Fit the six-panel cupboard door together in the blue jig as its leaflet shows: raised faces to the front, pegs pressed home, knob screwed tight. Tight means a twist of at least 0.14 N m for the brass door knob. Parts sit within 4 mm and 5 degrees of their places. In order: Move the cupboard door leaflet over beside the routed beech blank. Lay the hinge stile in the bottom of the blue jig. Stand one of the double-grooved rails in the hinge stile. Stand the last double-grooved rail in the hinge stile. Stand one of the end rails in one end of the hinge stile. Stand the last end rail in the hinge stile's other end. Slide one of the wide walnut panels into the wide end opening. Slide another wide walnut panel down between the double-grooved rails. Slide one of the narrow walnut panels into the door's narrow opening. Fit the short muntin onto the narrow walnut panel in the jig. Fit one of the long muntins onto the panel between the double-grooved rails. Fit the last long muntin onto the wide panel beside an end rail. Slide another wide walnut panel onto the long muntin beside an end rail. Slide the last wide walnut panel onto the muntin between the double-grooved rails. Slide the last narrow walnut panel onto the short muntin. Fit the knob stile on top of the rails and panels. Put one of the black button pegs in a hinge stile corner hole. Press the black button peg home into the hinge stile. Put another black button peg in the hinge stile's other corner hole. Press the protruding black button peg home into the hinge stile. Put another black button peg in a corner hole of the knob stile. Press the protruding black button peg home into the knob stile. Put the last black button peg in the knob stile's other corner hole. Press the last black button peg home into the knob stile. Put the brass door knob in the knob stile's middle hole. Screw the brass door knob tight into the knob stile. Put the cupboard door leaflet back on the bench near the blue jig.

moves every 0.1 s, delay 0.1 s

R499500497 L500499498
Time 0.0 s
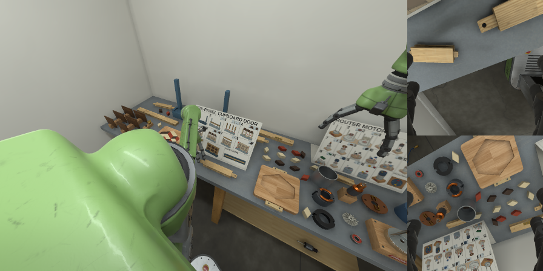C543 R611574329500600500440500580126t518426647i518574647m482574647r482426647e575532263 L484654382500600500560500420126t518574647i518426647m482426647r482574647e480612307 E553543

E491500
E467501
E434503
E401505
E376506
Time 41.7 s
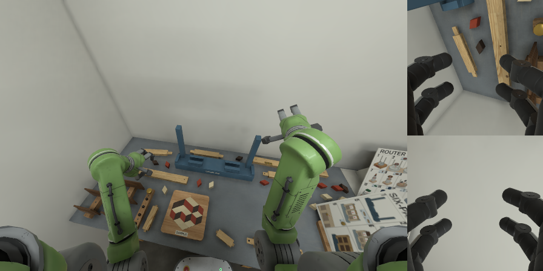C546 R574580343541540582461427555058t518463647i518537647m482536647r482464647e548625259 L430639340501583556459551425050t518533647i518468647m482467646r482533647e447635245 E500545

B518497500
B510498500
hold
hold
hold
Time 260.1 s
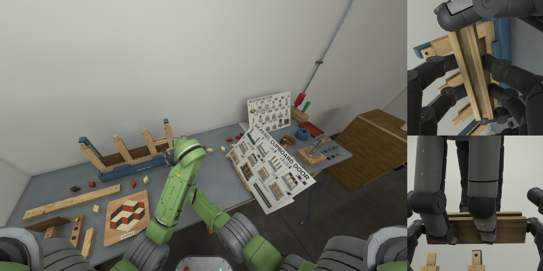C545 R470626352475419553590500544112t518436646i518564647m482568646r482432646e525630271 L469627355468567567505571430016t519512646i518480646m482489646r482522646e459630259 E500545

Ri500510500m500467509r500533509
Rt500494500i500506500m500469508r500531508
Rt500498500m500470507r500530507
Rm500471506r500529506
Rm500472506r500527505
Rm500473506r500526505
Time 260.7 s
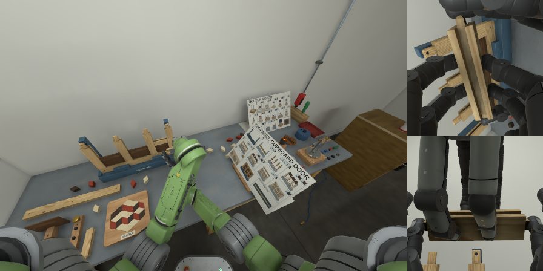C545 R470627352475419553590500544126t518426646i518574647m482569649r482432650e525631270 L469627355468567567505572430016t519512646i518480646m482489646r482521646e459630259 E500545

Rm500474506r500525505
Rm500475505r500524504
Rm500476505r500522504
R500499499r500521504 L501499498
R503508493m500478504r500520504e503509496 L499493502e500498501
R507516487501500501500m500479504r500519503e503508496 L496484508e505493513
R513510484503501509500m500482503r500515502 L496477513499501501500t500475486r500466483
R519492486506502518500m500509498r500490498 L498474517498501501500
R525476488507503522500m500521495r500479495e499510494 L497471521496502500500
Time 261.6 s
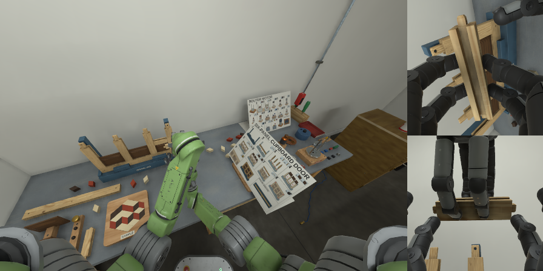C545 R474630348479417552590504543126t518426646i518574647m482550653r482449652e525633269 L467621359468568566504571430016t519512646i518480646m482489646r482521646e461627264 E500545

R530465489507503523500m500522494r500479495e505506489 L496468523495503500500
R534459488507503522500r500487496 L492467523495503500500
R536457488507503521500 L488467522494503501500
R536458489506503520500 L481471520494503500500
R536459489506503520500 L474474518494503500500
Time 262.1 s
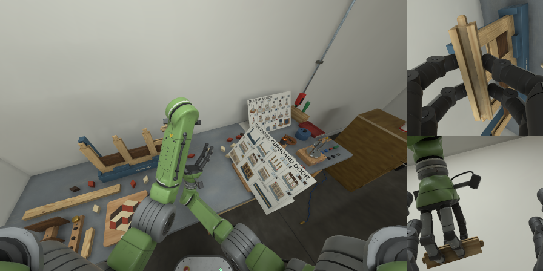C545 R490613342515411543585534541126t518426646i518574647m482573647r482427647e528636264 L464606371470574561500564423016t519512646i518480646m482489646r482521646e464613280 E500545

R537461489506503520500 L467481515494503499500
R539462489507503520500 L462488511494503499500
R540464489507504521500 L460496507494502499500
R542465488507504523500 L460501503495502499500
R544469488507503524500 L461506501497501498500
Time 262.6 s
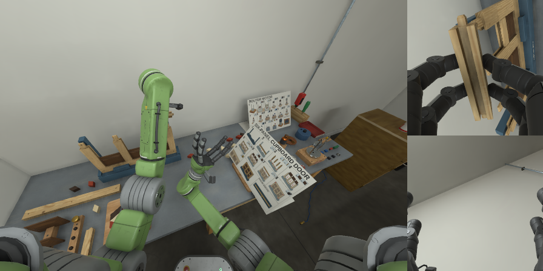C545 R511594337548418532570557542126t518426646i518574647m482573647r482426647e532634259 L446598379474581553497554416016t519512646i518480646m482489646r482521646e456601291 E500545

R547472487508503525500 L461510499497500498500
R549479486508504526500 L462515498497500498500
R551485486508504528500 L463518497498500498500
R552493486508504529500 L465520497499500498500
R552501486509505529500 L467521497499499498500
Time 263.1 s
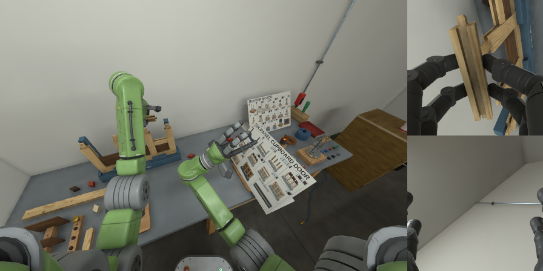C545 R537582331581445520542578547126t518426646i518574647m482573647r482426647e534632260 L425605379478585548499549413016t519512646i518480646m482489646r482521646e445602291 E500545

R551509486509505529500 L468523498499499498500
R550515486508504528500 L469525499499499498500
R548520486507503527500 L472527500500498498500
R546523486507504524500 L475527501500498498500
R540522488506503520500 L480524503500498498500
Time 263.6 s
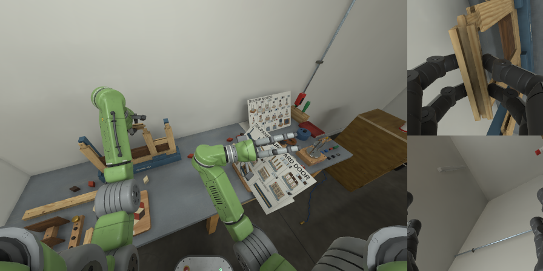C545 R564589324599488509505582557126t518426646i518574647m482573647r482426647e537633260 L408618379481587546502547412016t519512646i518480646m482489646r482521646e437608289 E500545

R531518490504502515500 L486519504501498498500
R518510494502501509500 L494510502501499499500
R507503497 L499502500
R502500498 L501499499
hold
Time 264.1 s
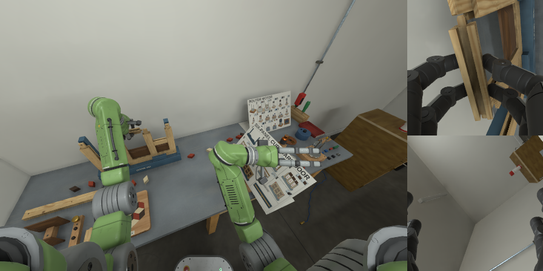C545 R576597321599509506489578562126t518426646i518574647m482573647r482426647e540635259 L402626381483587546505547412016t519512646i518480646m482489646r482521646e433611289 E500545

hold
hold
R501500499
R502501499 L502498499
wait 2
L501499499
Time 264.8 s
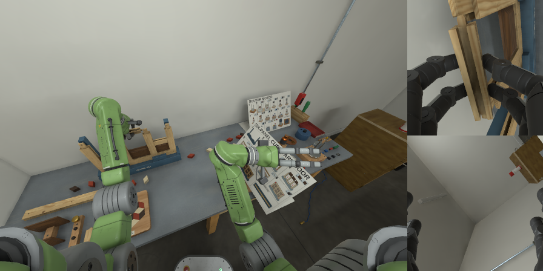C545 R577598321599510506489578562126t518426646i518574647m482573647r482426647e540635259 L402626381483587546505547412016t519512646i518480646m482489646r482521646e434611289 E500545

hold
L500503501499499501500
L497508506497498504500
L497511508497498505500
L499510505498499503500
L501508501
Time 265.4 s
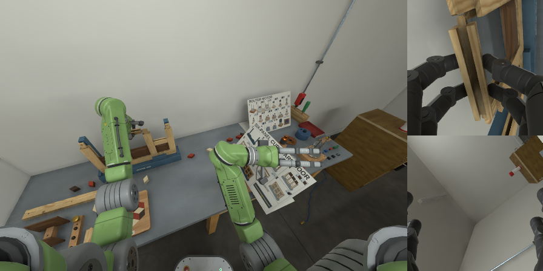C545 R577598321599510506489578562126t518426646i518574647m482573647r482426647e540635259 L401630383478588542505544410016t519512646i518480646m482489646r482521646e434611291 E500545

L503504500
L503502499501500498500
L502501499502499496500
L500502498502499495500
L500503498502500496500
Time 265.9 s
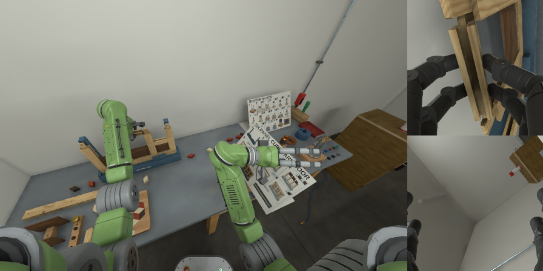C545 R577598321599510506489578562126t518426646i518574647m482573647r482426647e540635259 L401633384480588543508545411016t519512646i518480646m482489646r482521646e434612291 E500545

L500504498502501497500
L500504497
L500504496499500499500
L501503496498500499500
L502502497496500498500
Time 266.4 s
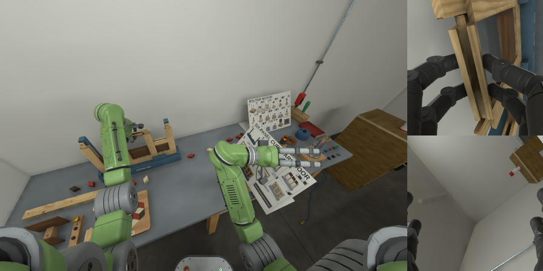C545 R577598321599510506489578562126t518426646i518574647m482573647r482426647e540635259 L401635383484589543509545411016t519512646i518480646m482489646r482521646e433613289 E500545

L501501499492500497500
L500500501489500496500
Re500499501 L500500502487500496500e492481525
L500500502486500495500
L500500502486500495500
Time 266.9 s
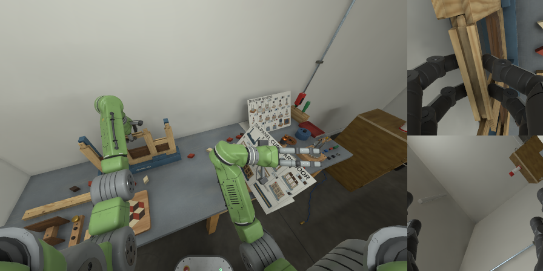C545 R577597321599510506489578562126t518426646i518574647m482573647r482426647e540635259 L401636383490596527511528405016t519512646i518480646m482489646r482521646e431606297 E500545

L499500501487500495500
L500500501488500495500
L500500500491500497500
L501502500495500498500
L501503499
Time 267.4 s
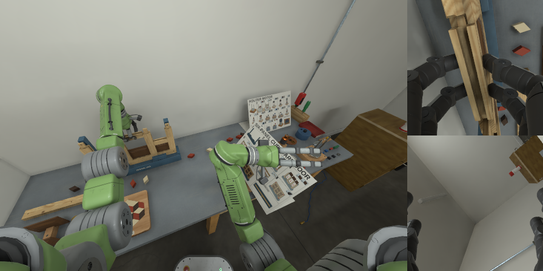C545 R577597321599510506489578562126t518426646i518574647m482573647r482426647e541635258 L401637384498600506513506401016t519512646i518480646m482489646r482521646e427591308 E500545

hold
hold
hold
L501511499
L501523499
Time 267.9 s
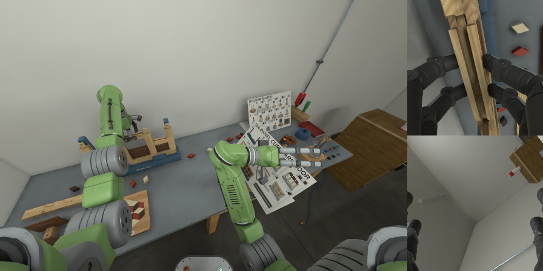C545 R577597321599510506489578562126t518426646i518574647m482573647r482426647e540635259 L401638384499600506513506401016t519512646i518480646m482489646r482521646e426591308 E500545

L501530498499500501500t499475486i501536480m501536477r501466483
L501529498
L501526498
L501520499i501535481m501536478r501466484
L501514498
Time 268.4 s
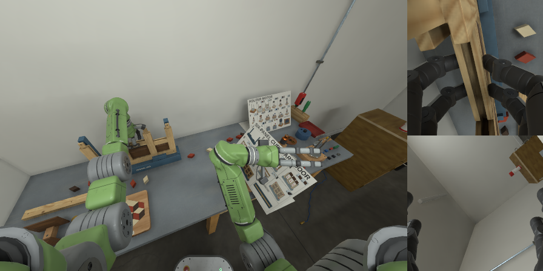C545 R577597321599510506489578562126t518426646i518574647m482573647r482426647e541635258 L400654384498600504513504401016t518513646i518480645m482489646r482521646e427598308 E500545

L501510498
L501508499
L501507499
L501504498
hold
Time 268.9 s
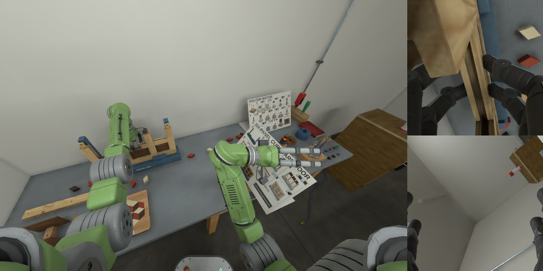C545 R577597321599510506489578562126t518426646i518574647m482573647r482426647e540635259 L400659384498600505513505401016t518512646i518480645m482489646r482521646e427601308 E500545

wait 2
Lt500481490i501528487m501528484r501474489
Lt500493497i500510497m500510496r500491497
Lt500501500i500499500m500499500r500501500
Lt500501500
Lt500501500i500499500m500499500r500501500
Lt500502500i500499500m500499500r500501500
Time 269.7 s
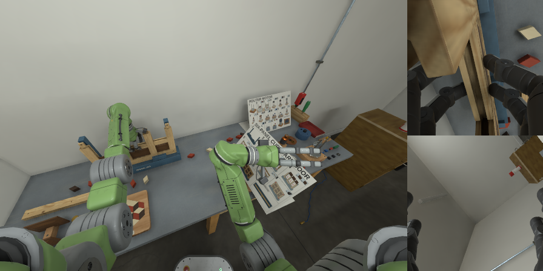C545 R577597321599510506489578562126t518426646i518574647m482573647r482426647e540635259 L400659384498600505513505401021t518515646i518478646m482487646r482523646e427601308 E500545

Lt500507500i500495500m500493500r500505500
Lt500513500i500489500m500485500r500510500
Lt500510500i500491500m500487500r500508500
Li500496500m500492500r500503500
Li500501500r500498500
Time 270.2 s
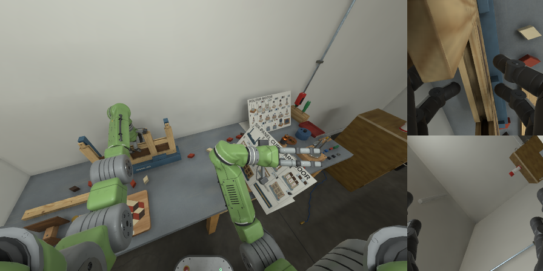C545 R577597321599510506489578562126t518426646i518574647m482573647r482426647e540635259 L400659384498600505513505401042t518527646i518469646m482474647r482532646e427601307 E500545

L501499499i500504500r500496500
Lr500496500
hold
hold
L501487498t500504500i500497500m500496500r500503500
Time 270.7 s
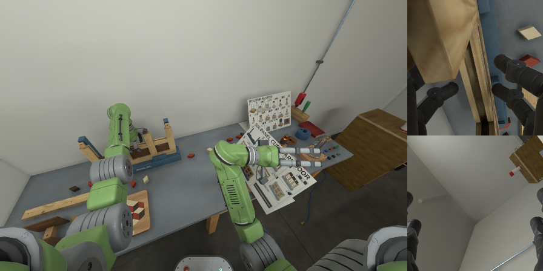C545 R577597321599510506489578562126t518426646i518574647m482573647r482426647e540635259 L400659384498600505513505401039t518527646i518472646m482473647r482528646e427601308 E500545

L502475496t500509500i500491500m500490500r500509500
L506473487t500514500i500486500m500485500r500514500
L510479475t500517500i500482500m500483500r500517500
L514487463t500518500i500481500m500482500r500519500e510515472
R501499498 L515493454t500518500i500481500m500481500r500519500e511521467
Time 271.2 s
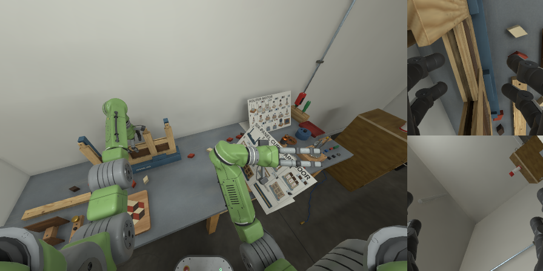C545 R577597321599510506489578562126t518426646i518574647m482573647r482426647e541635258 L403649377497600506513506401071t518544647i518457646m482457647r482543647e428601303 E500545

L507498449498498499500t500517500i500481500m500481500r500519500
L495501448498497499500t500518500i500482500m500481500r500519500
L485505449498497499500t500514501i500484500m500484500r500517500
L480507450497497499500t500508501
L478510450497497499500t500506500i500495500r500504500
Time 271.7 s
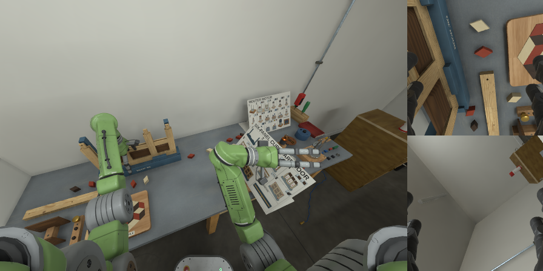C545 R577598321599510506489578562126t518426646i518574647m482573647r482426647e540635259 L402650352498600505516505402126t518571647i518429646m482428647r482572647e432611283 E500545

L478512451498497499500m500499500
L478514452t500501499
L478516452498498500500
L479519452498497500500
L480521454
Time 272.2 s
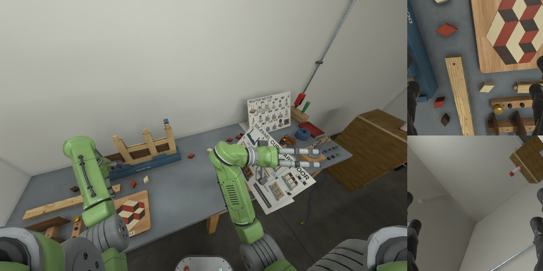C545 R577598321599510506489578562126t518426646i518574647m482573647r482426647e541635259 L390658327499600503521503402126t518574647i518426646m482426647r482574647e433617266 E500545

L480523454499498500500
L480525455498498500500
L481526456498498500500
L482527458499498500500
L482529459499498500500
